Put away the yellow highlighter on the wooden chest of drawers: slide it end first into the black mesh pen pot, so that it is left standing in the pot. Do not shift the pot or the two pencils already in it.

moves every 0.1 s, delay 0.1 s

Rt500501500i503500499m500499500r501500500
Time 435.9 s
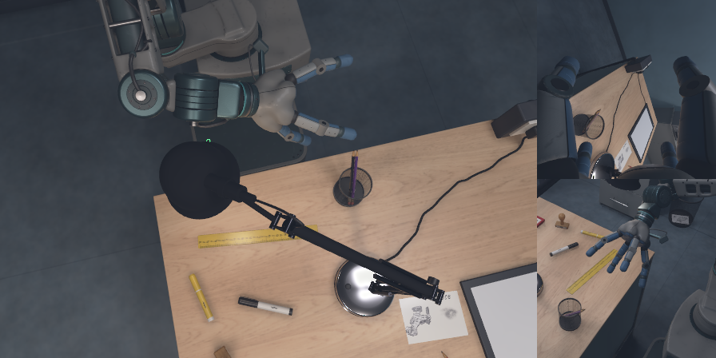C574 R526675338585549520541462417160t500407658i593500658m500593658r407500658e441618373

Rt500508501i516500492m500498500r502500500
Rt500530507i517500491m500481506r519500506
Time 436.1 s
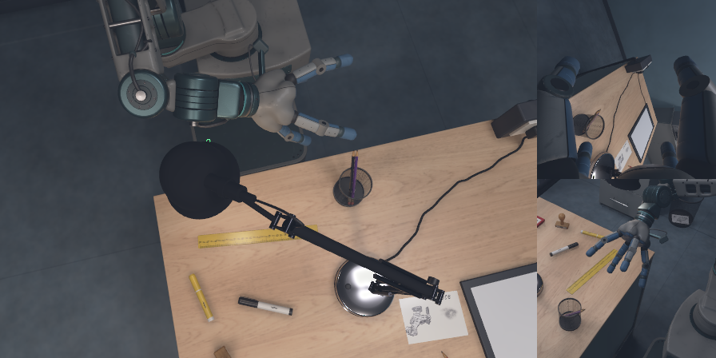C574 R526675338585549520541462417160t500408658i595500657m500593658r407500658e441618373

Rt500534506i517500490m500481505r519500505
Rt500534503i515500490m500481505r519500505
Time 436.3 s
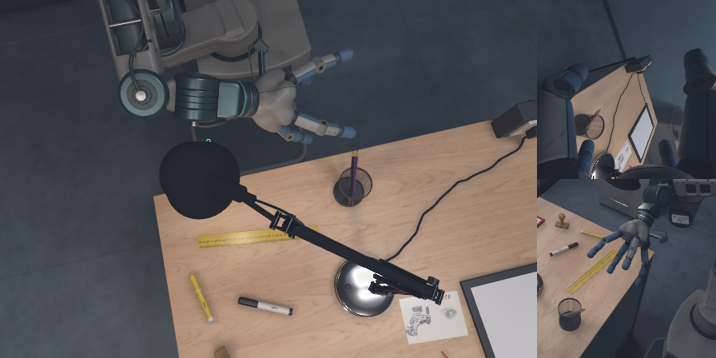C574 R526675338585549520541462417139t500426662i607500651m500584661r416500661e441618373

Rt500533498i513500490m500481503r519500503
Rt500533494i509500492m500481502r519500502
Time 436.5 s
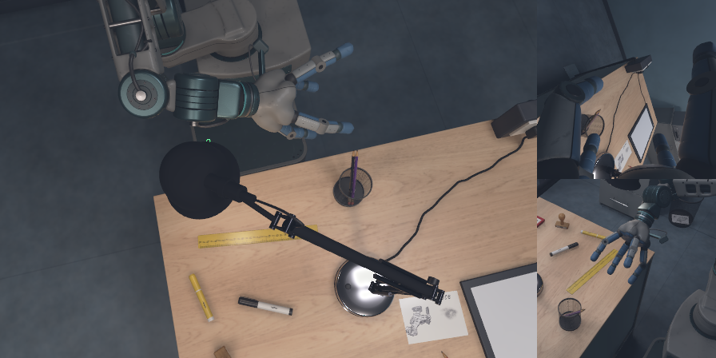C574 R526675338585549520541462417106t500448664i616500645m500573663r427500663e441618373

Rt500525494i506500495m500481501r519500501
Ri505500495m500481500r519500500
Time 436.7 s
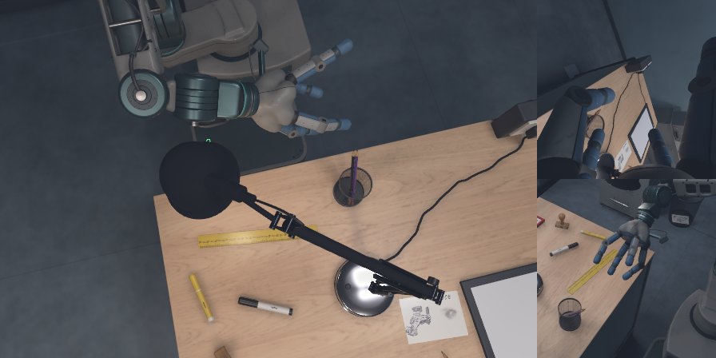C574 R526675338585549520541462417072t500470660i622500640m500561665r439500665e441618373

Ri505500495m500481499r519500499
Ri505500496m500481498r519500498
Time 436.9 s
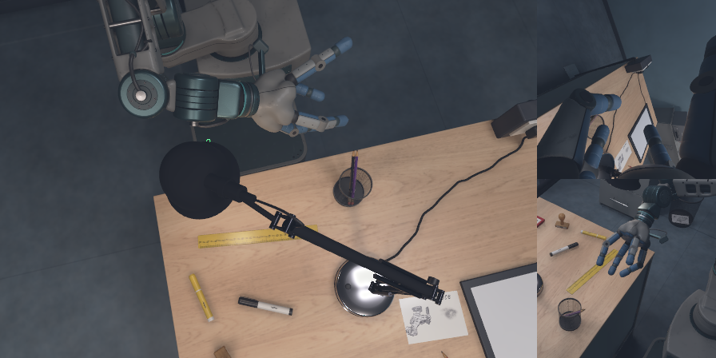C574 R526675338585549520541462417053t500477658i624500638m500549665r451500665e441618373

R500500500m500482497r519500497
Rm500486497r518500496
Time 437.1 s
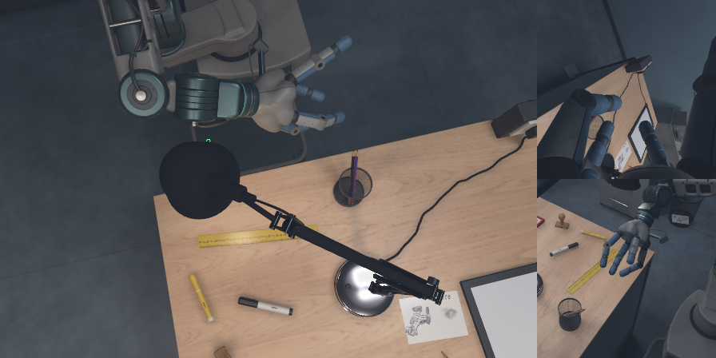C574 R526675338585549520541462417041t500478658i627500635m500538664r462500664e441618373

Ri501500499m500490497r518500495
R499501498500502500500m500493497r518500494
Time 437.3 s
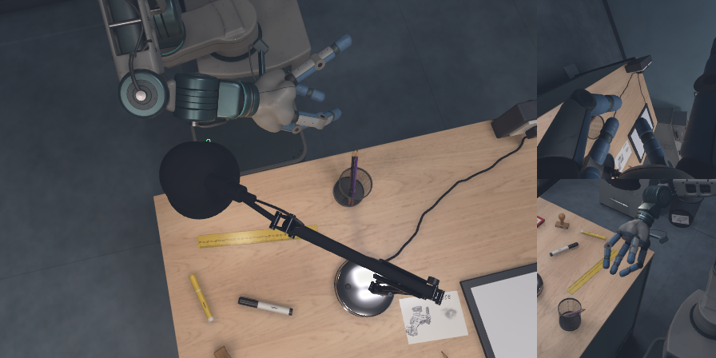C574 R526675338585549520541462417033t500478658i628500634m500529662r473500661e441618373

R497502495500504501500m500495497r517500493
R493504489501509502500m500496497r517500492
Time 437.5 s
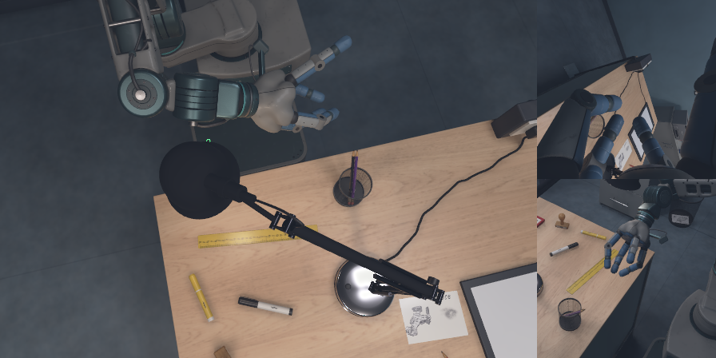C574 R525676337585549518540462416029t500478658i628500634m500525660r484500658e441618374

R488508482502516502500r516500491
R483512475502521503500r515500490
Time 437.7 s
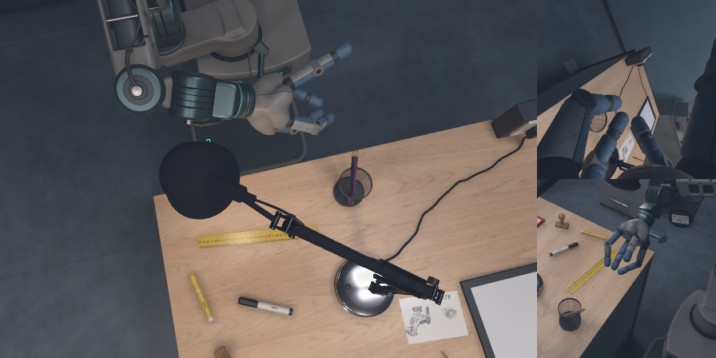C574 R524677334586550512533464413026t500478658i628500634m500523658r494500653e440618375

R479515470503525504500r515500489
R475518466504526504500r514500489
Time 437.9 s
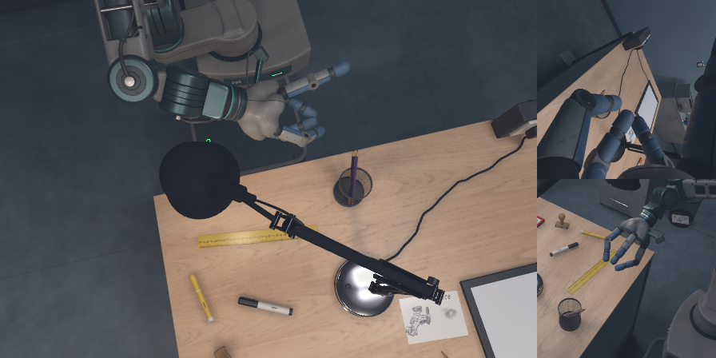C574 R520680328585552499519466408025t500478658i628500634m500522658r503500647e438617379

R472521464504526503500r513500488
R470523463505525502500r511500488
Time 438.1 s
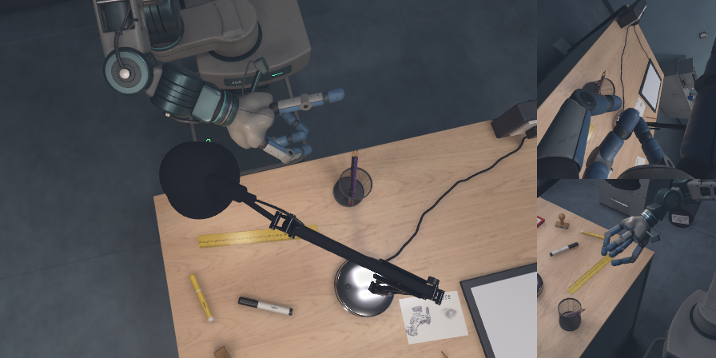C574 R514684320582554484502469405025t500478658i628500634m500522658r512500640e437617383

R468525464505524502500r508500490
R467526464505523501500r505500492
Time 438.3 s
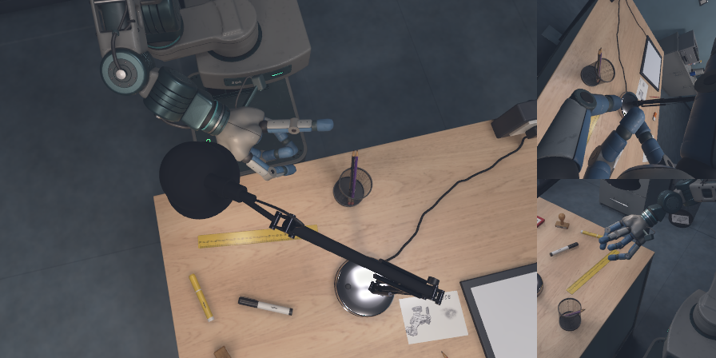C574 R508689312578556472485473405025t500478658i628500634m500522658r518500633e437617384

R466527465505521501500r503500493
R465529465505520500500r502500494
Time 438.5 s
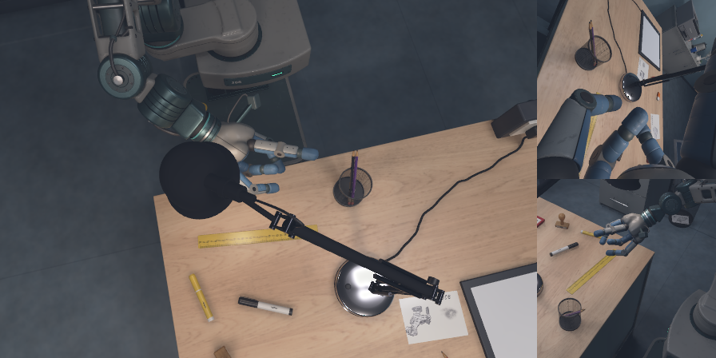C574 R500695304572558462470477407025t500478658i628500634m500522658r521500629e436617382

R465530466505519499500r502500494
R465531467505519499500r502500494
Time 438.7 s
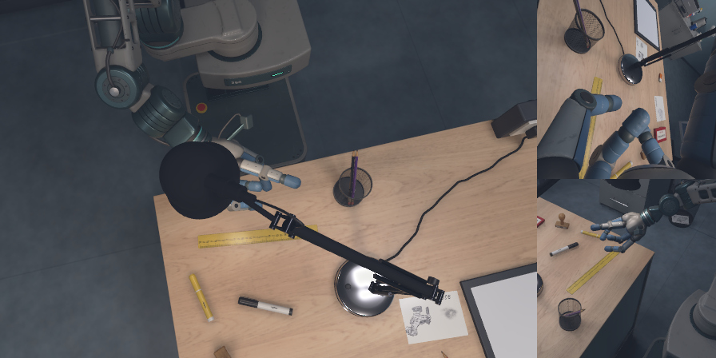C574 R493701297567559455457481412025t500478658i628500634m500522658r522500625e436618379

R464531467505518499500r501500494e494513477
R464532468504517498500r501500494
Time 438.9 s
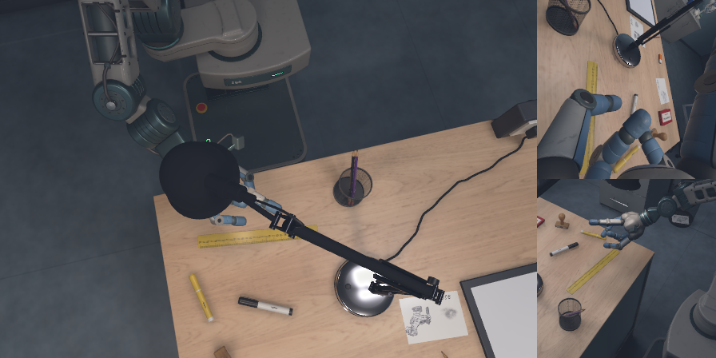C574 R485708289561561448445485418025t500478658i628500634m500522658r523500621e435620373

R464533469504516498500r501500494
R464535469504516498500r501500494
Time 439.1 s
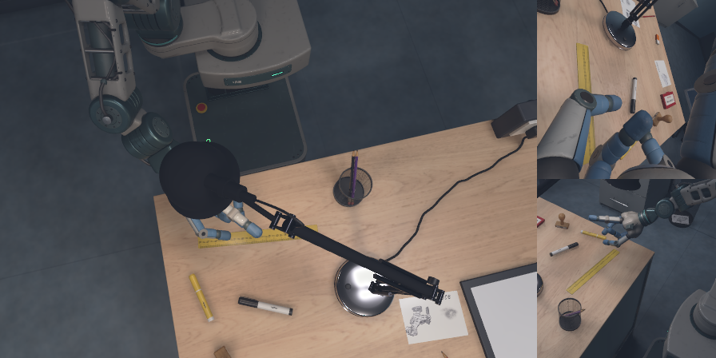C574 R477715282555561443436488424025t500478658i628500634m500522658r524500618e433623368

R465536470504516497500r501500494
R464536471504515497500r500500494
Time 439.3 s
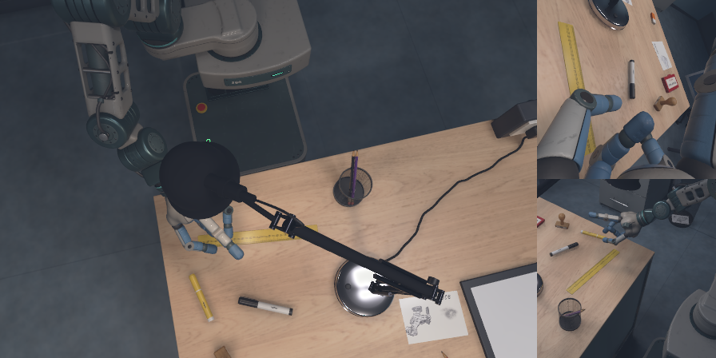C574 R467724274548563439425493434025t500478658i628500634m500522658r525500613e430629358

R466538471504514497500r500500494
R470537474503513498500r500500494
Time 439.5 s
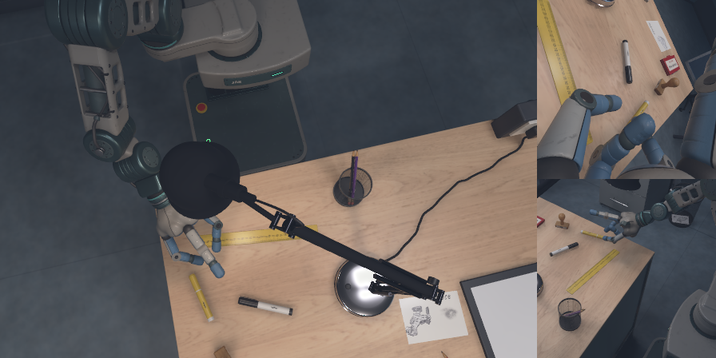C574 R462730269544563437420496440025t500478658i628500634m500522658r525500610e429632354

R476533479502512498500r500500494
R484525485501509499500r499500494
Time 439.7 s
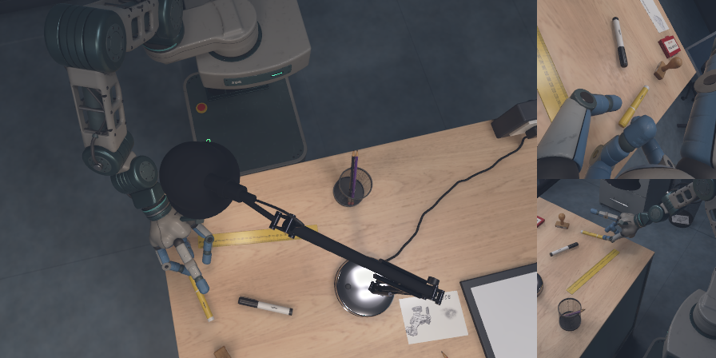C574 R455738264540564434415499447025t500478658i628500634m500522658r525500607e427637348

R491517491501505500500r499500494
R496509496500503500500r499500494
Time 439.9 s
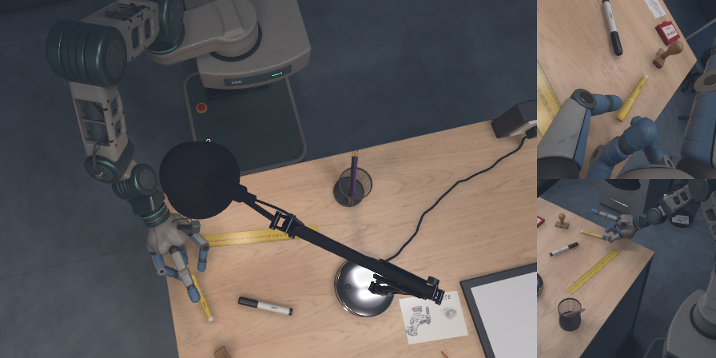C574 R452743261536565433412500452025t500478658i628500634m500522658r524500603e426641343

R499503498
hold
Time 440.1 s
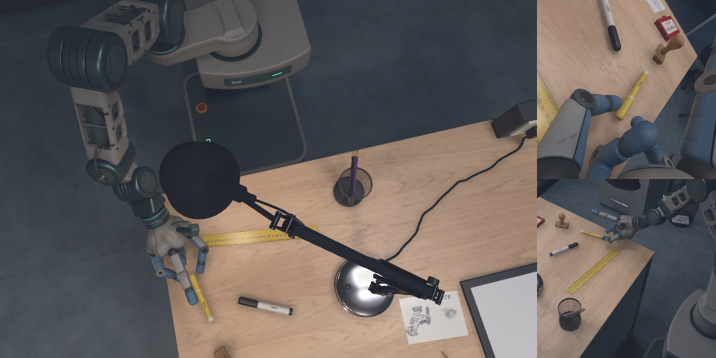C574 R451744260535564432411500454025t500478658i628500634m500522658r524500599e426643342

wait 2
R500501499
R500502497
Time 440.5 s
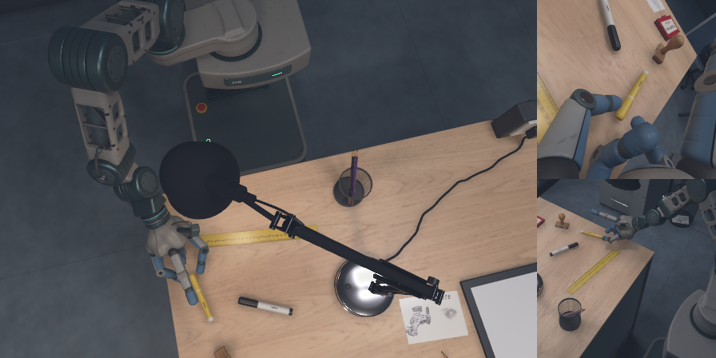C574 R452744260535564432411500454025t500478658i628500634m500522658r523500598e426643342

R500503496
R500503496
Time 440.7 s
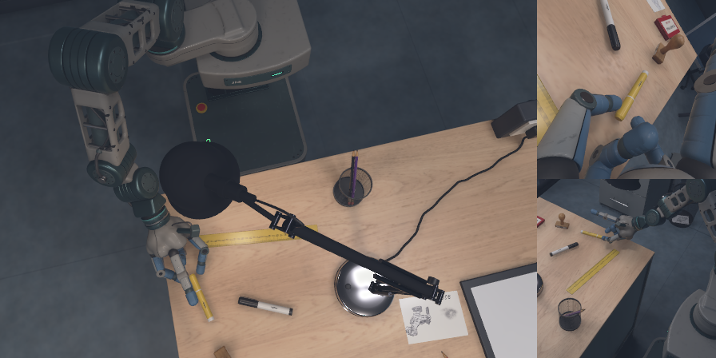C574 R452745259535564432411500454025t500478658i628500634m500522658r523500598e426644341

R500504496
R500504496500499500500
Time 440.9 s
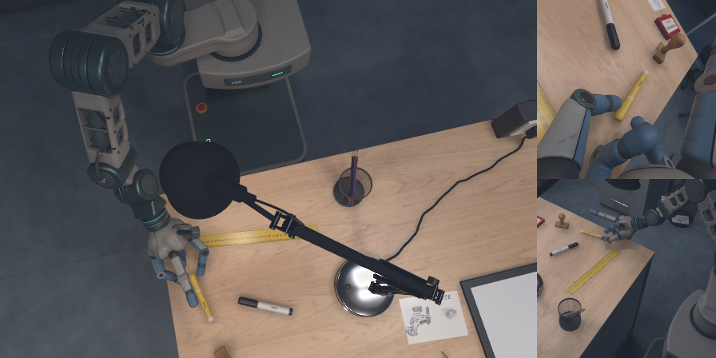C574 R452746259535564432411500454025t500478658i628500634m500522658r523500598e426644340

R500505497
R500505497
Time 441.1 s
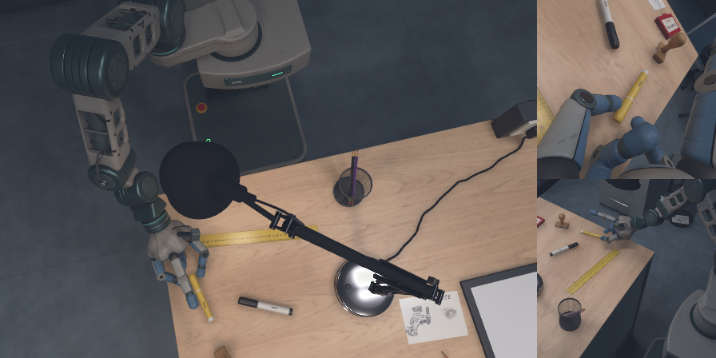C574 R452747258536564432412500453025t500478658i628500634m500522658r523500598e426645340

R500505497
R500505499
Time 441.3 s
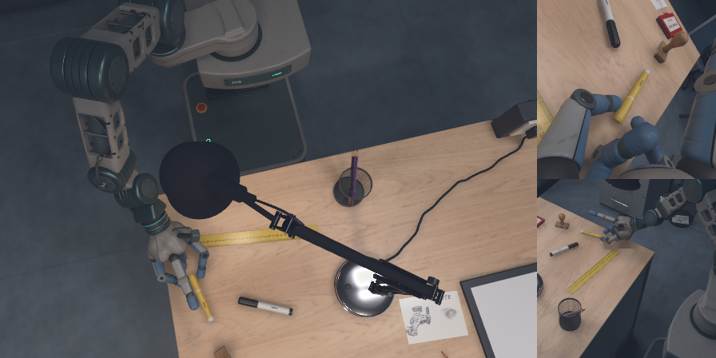C574 R452748257536564432412500453025t500478658i628500634m500522658r523500598e426646339

R500505500
R500505500
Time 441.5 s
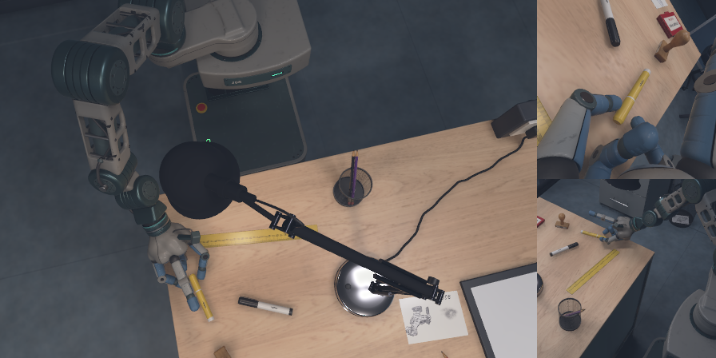C574 R452749257536565433412500453025t500478658i628500634m500522658r523500598e426647338

R500505499
R500504499
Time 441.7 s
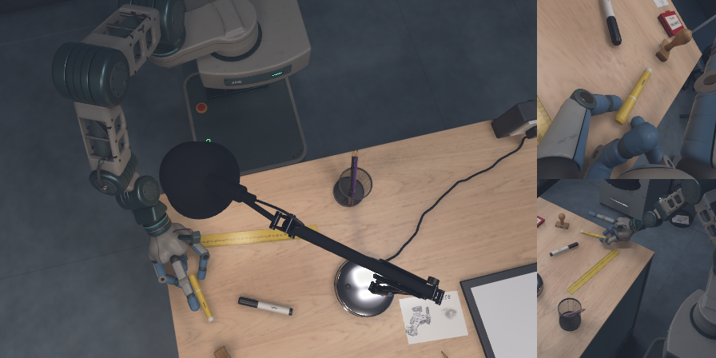C574 R452750257536564433412500453025t500478658i628500634m500522658r523500598e426648337

R500503500
R500503500
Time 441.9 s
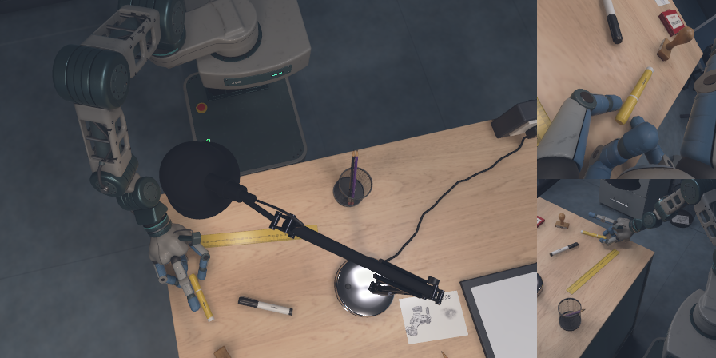C574 R452751256536565433412500453025t500478658i628500634m500522658r523500598e426649337

R500503500
R500500500
